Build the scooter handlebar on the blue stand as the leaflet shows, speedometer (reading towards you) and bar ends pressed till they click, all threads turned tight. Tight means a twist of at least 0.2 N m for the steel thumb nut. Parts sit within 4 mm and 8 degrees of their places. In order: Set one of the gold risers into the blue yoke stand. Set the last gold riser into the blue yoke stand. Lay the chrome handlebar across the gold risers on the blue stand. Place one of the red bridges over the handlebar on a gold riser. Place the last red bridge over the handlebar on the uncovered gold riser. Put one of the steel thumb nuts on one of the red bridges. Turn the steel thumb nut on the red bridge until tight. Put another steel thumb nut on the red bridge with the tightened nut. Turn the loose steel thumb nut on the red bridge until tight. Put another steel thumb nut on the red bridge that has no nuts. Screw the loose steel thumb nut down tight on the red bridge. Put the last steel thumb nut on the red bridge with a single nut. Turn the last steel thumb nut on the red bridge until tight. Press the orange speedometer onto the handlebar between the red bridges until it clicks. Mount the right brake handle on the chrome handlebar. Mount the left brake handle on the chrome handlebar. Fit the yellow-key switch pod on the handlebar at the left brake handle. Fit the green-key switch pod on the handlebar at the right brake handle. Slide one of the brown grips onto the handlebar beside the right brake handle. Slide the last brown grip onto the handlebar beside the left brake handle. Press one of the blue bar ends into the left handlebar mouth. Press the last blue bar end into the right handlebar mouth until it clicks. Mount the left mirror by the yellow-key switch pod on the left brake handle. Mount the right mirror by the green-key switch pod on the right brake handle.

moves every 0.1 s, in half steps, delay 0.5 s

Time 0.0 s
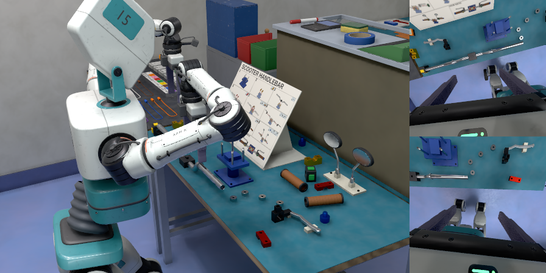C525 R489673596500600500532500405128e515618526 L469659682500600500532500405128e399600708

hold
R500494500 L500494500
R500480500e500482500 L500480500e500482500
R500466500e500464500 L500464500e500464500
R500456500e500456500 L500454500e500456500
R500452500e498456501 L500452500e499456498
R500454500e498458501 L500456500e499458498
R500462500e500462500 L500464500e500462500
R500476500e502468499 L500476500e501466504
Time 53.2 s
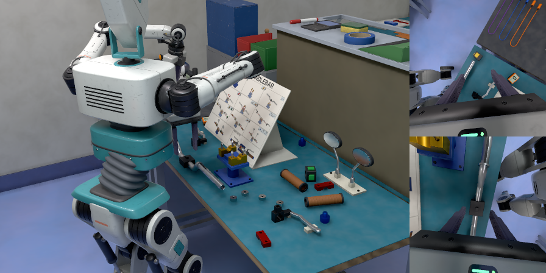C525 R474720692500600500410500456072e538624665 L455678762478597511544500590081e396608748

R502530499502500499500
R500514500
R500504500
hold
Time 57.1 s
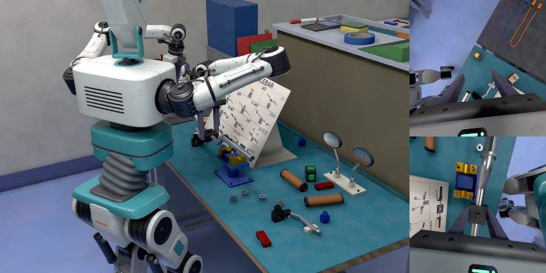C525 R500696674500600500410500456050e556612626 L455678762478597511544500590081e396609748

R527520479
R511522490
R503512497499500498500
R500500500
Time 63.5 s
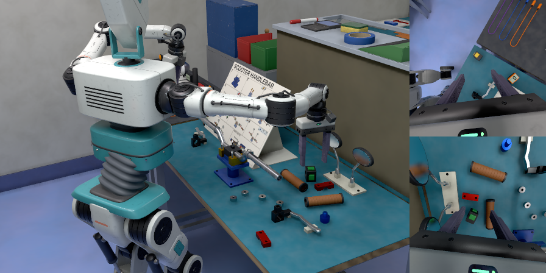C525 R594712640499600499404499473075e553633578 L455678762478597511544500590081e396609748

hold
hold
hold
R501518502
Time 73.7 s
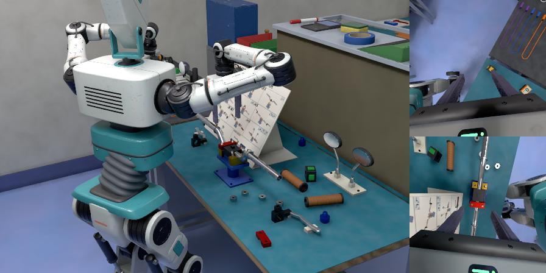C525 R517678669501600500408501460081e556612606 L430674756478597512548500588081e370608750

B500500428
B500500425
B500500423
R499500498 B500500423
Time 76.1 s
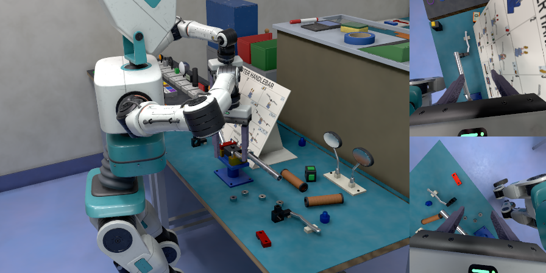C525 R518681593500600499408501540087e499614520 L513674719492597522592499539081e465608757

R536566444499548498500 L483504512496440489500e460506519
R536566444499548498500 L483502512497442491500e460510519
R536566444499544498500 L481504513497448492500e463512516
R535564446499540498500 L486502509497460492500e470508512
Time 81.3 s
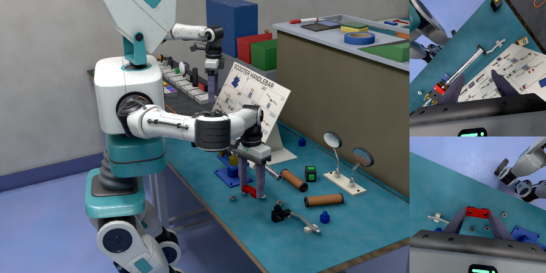C525 R532707593500600500433500574065e506623525 L504675725495600504518497598081e447614767

R492466591501436502500e530482585
R500480597503438501500e528490590
R505500599502442499500e527506594
R509516598502450499500e523516594
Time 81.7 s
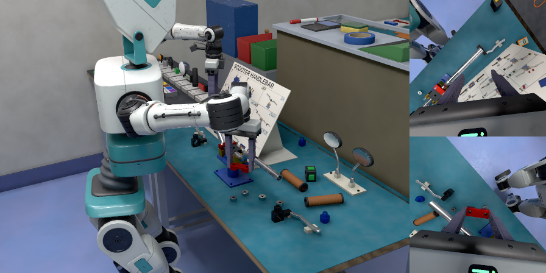C525 R524695611500600500408500539065e514616538 L504675725495600504518497598081e447614767

R509532592502460499500
R509540577502470499500
R506542549501484497500
R504536520501494497500
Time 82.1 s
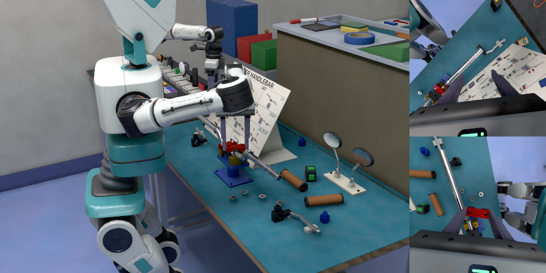C525 R522687634499600500401499485065e522612562 L504675725495600504518497598081e447614767

R501522504502498499500
hold
hold
hold
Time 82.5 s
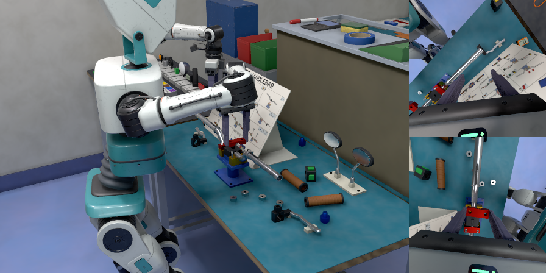C525 R523693651499600499409498459065e524616577 L504676725495600504518497598081e447614767

hold
R504502499
R506504498
R506508498
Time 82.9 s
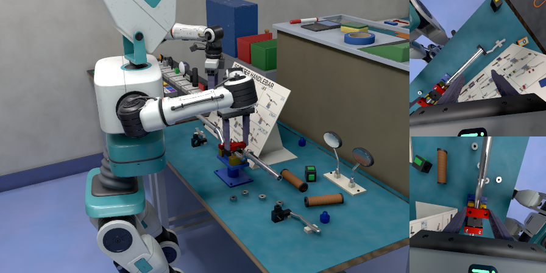C525 R524698654500600500410500456065e525619580 L504675725495600504518497598081e447614767

R504510501
R503510501501500497500
R502512499
R502512499
R502512499
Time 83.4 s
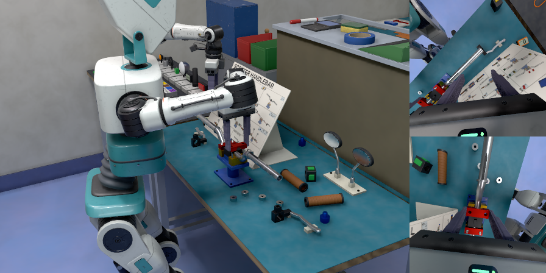C525 R525699654500600500410500456065e525620580 L504675725495600504517497598081e447614767

R502510499
R502516499
R500500500500500500500
hold
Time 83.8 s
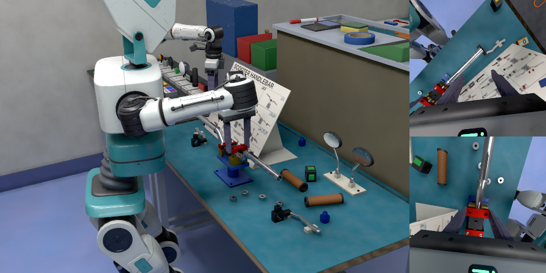C525 R525702654500600501410501456065e525621579 L503675725495600504517497598081e447614767

hold
hold
hold
hold
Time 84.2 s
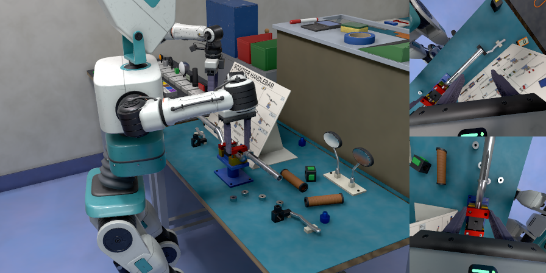C525 R525702654500600500410500456065e525621580 L503675725495600504518497598081e447614767

R502500499
R503502501
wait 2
R501502502
hold
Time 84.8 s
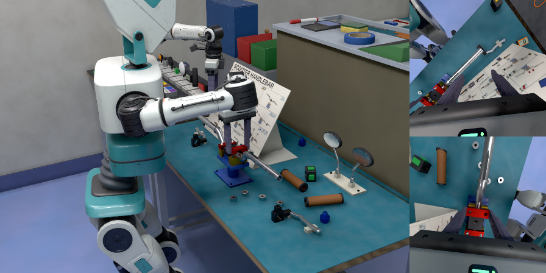C525 R525702654500600500410500456065e525621579 L503675725495600504517497598081e447614767

R498502501
R499502498
hold
R501500497
R503500497
R504500499
hold
R504500501
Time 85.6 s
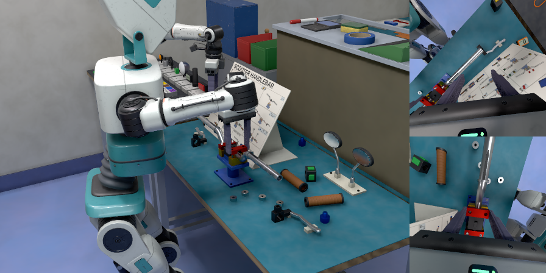C525 R525702654500600501410500456065e525621579 L504676725495600504518497598081e447614767

R502502499
R502504499
hold
hold
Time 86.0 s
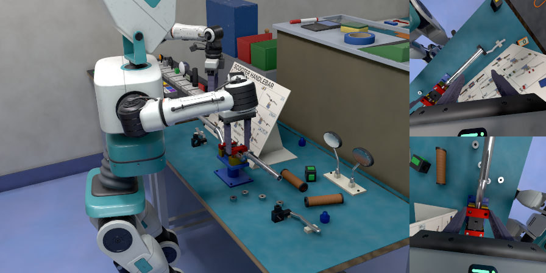C525 R525702654499600501410500456065e525622579 L503675725495600504517497598081e447614767

hold
R502502499
R502506499
R502508499499500498500
R502508499
R502510499
R502510499
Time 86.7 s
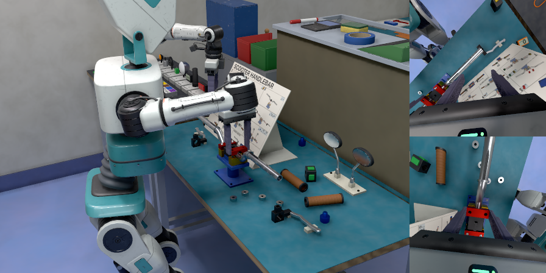C525 R525703654500600501410500456065e525622579 L503675725495600504518497598081e447614767

R502510499
R502510499
R502508499
hold
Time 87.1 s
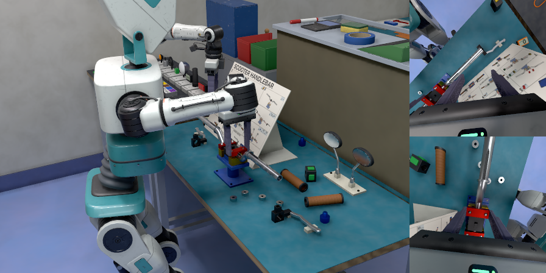C525 R525704654500600500410500457065e525622580 L503675725495600504518497598081e447614767

hold
R500500500500500500500
hold
hold
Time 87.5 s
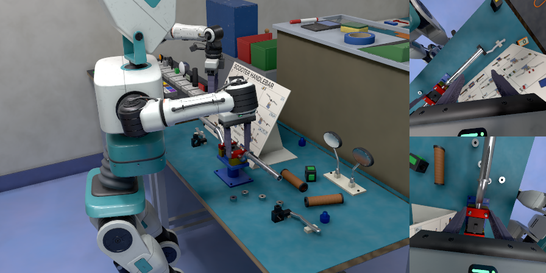C525 R525706654500600500410500457065e526624580 L503675725495600504517497598081e447614767

hold
R500500500500500500516
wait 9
R500494500
R500478500
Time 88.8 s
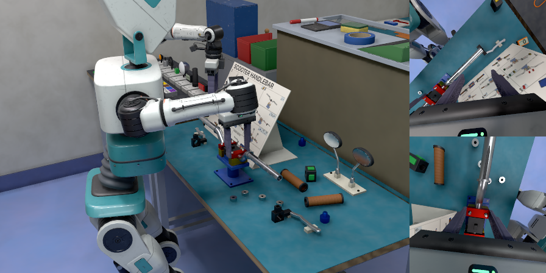C525 R525706654500600500410500457065e526624580 L504675725495600504518497598081e447614767

R500462494499494498500
R499450477497480499500
R493454460498464501462
R489474447501450502500
R485492442501440502500
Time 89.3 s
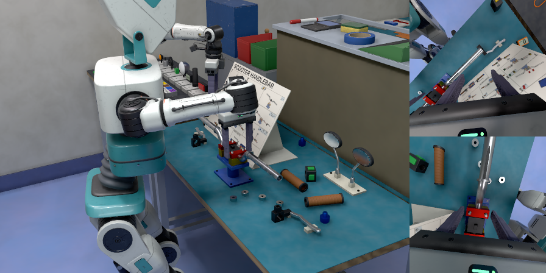C525 R525705654500600500410500457081e525622580 L504675725495600504518497598081e447614767

R482502445498438501500
R479504450498438501500
R481508456498436501500
R484514459498436501500e493504466
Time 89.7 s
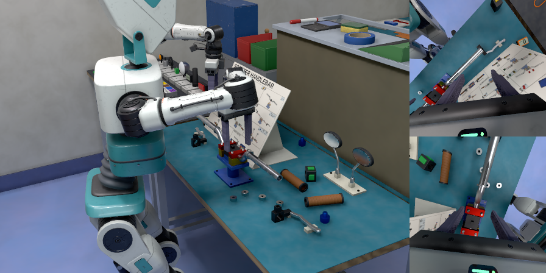C525 R524696649501600500417500444081e525619575 L504675725495600504518497598081e447614767

R487520460498438501500
R490530463498438501500
R494548464498436501500
R501564464500440500500
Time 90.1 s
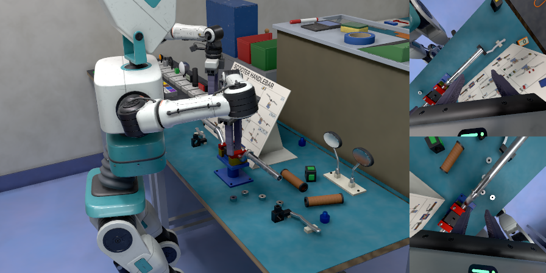C525 R520695637500600500452500412043e524620562 L504675725495600504517497598081e447614767

R504574467500450500500
R505572471498460501500
R504556480500474500500
R503534489500486500500
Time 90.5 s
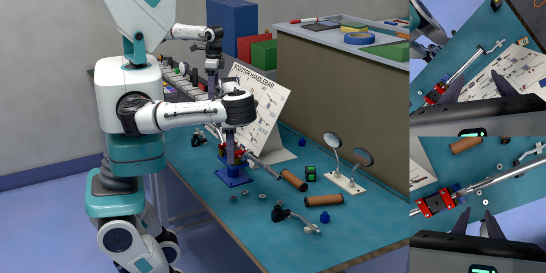C525 R517700628500600500499500400043e522622554 L503675725495600504517497598081e447614767

R501514496
hold
R500500500
hold
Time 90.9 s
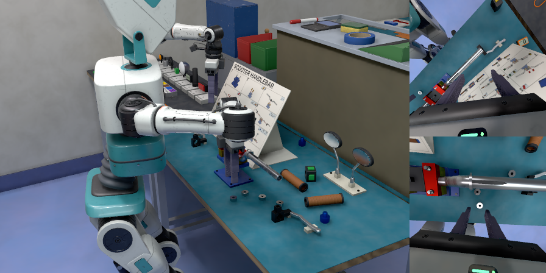C525 R518715621500600499538499407043e521631548 L504675725495600504517497598081e447614767

hold
R500518500
R501536502
R503546501502500499500
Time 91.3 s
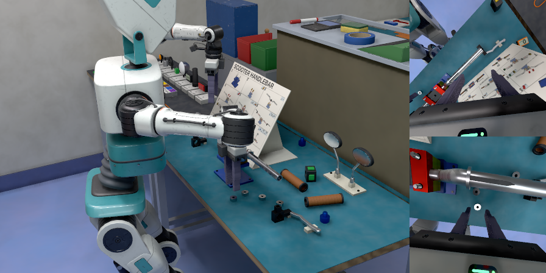C525 R518720619500600499543499410043e521634547 L504675725495600504517497598081e447614767

R503548501e501520504
R500542500e502514506
R500528500
R500514500
hold
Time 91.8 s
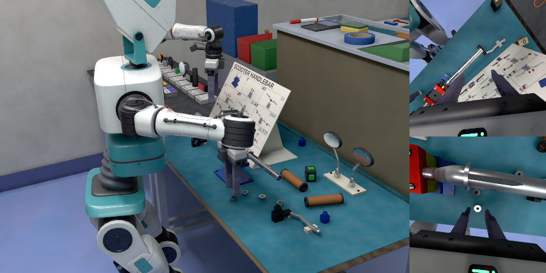C525 R519726620500600500543500410043e521637548 L504675725495600504518497598081e447614767

hold
R500500500500498500460
R500500500500498500460
R500500500500500500460
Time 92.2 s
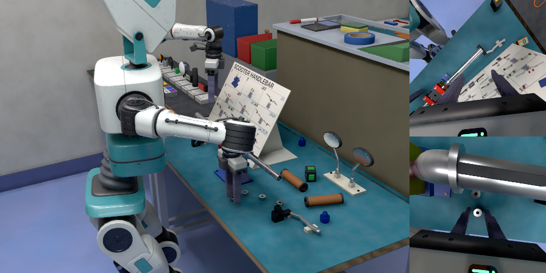C525 R519733619500600500543500410043e521640549 L504675725495600504518497598081e447614767

R500500500500500500461
hold
hold
R500496500
R500478500
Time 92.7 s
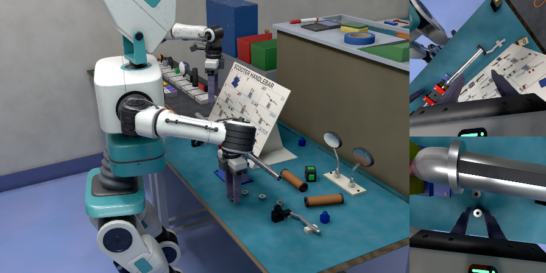C525 R519733620501600500544500410028e521640549 L504675725495600504518497598081e447614767

R500460500
R502456499
R500460500
R500476500
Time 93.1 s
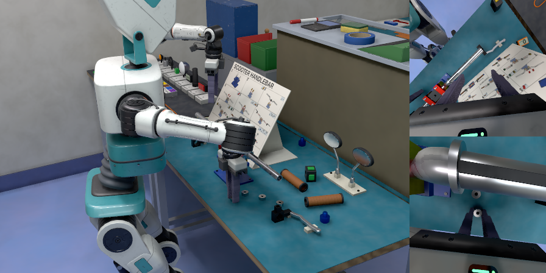C525 R519733620501600500544500410024e521640549 L504675725495600504517497598081e447614767

R500492500
hold
hold
R496486512500498500500
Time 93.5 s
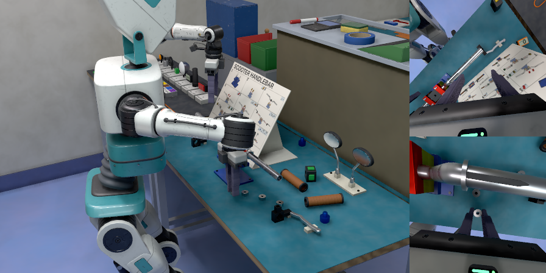C525 R519725619501600500544500410024e521636548 L504675725495600504517497598081e447614767

R492468526500494500500
R487446538500486500500
R484432547501480502500
R485426556501476502500
R485426562500472500500
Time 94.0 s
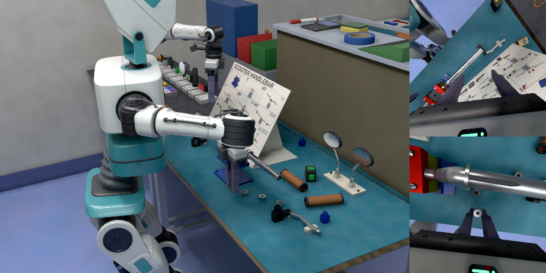C525 R519723620500600500544500410024e521634548 L504675725495600504518497598081e447614767

R488434571500470500500
R493444580500472500500e507466578
R497456587500476500500
R504466594500480500500
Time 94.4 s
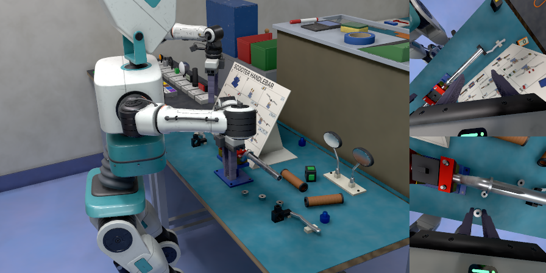C525 R516712627500600500552500415024e523630554 L504675725495600504517497598081e447614767

R512478595502482499500
R521490594502484499500
R528504585502488499500
R533516573502490499500
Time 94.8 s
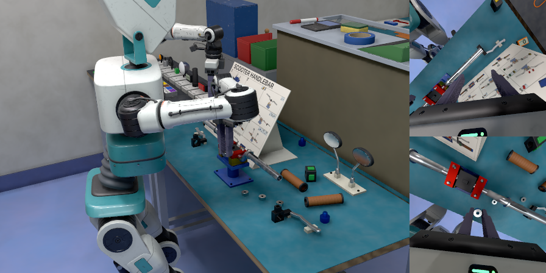C525 R514697643500600500570500428024e525622569 L504675725495600504518497598081e447614767

R526526546502492499500
R515530520
R508520506
R502508499
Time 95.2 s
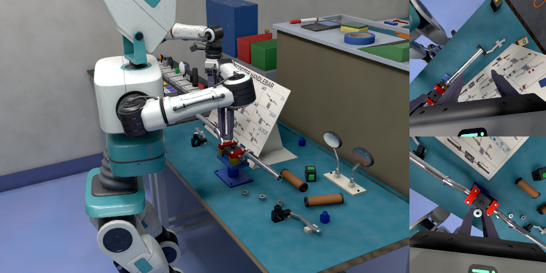C525 R516692666499600499580500440024e523621594 L504675725495600504518497598081e447614767

hold
hold
R500500500
hold
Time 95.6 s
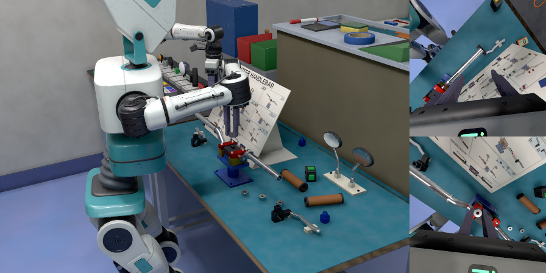C525 R521697675499600500583501444024e522625600 L504675725495600504518497598081e447614767

hold
R500502500
R501506502499500498500
R501508502
R500508500
R500506500
R502506499
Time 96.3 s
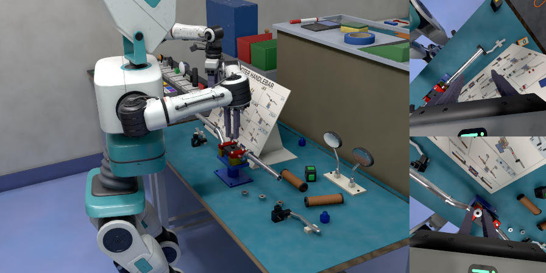C525 R521698675499600500583501444024e522625600 L504675725495600504517497598081e447614767

R500506500
R500506500501500497500
R500504500
hold
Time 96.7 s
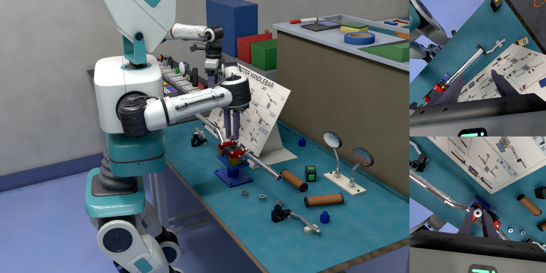C525 R521699675500600500583500444024e522626600 L504675725495600504517497598081e447614767

hold
R503506501500548500500
R503506501499598503500
R503506501500616500500
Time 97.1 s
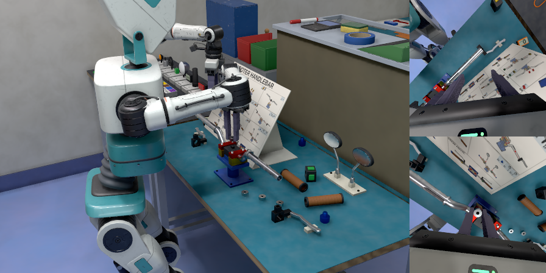C525 R521700675501600500583500444024e522626600 L503675725495600504518497598081e447614767

R503506501500616500500e497488505
R503506501500618500500
R503506501500618500500
R503506501500618500500
R503506501500618500500
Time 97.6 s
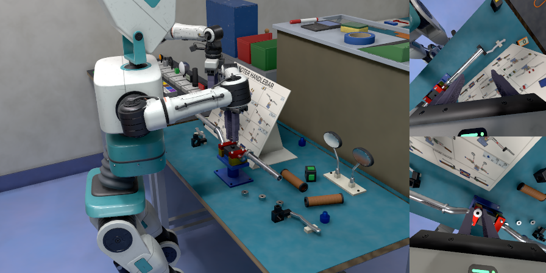C525 R521700675500600500557500418024e522626601 L503675725495600504518497598081e447614767

R503506501500618500500
R503506501500618500500
R503506501500618500500e496484506
R503506501500618500500
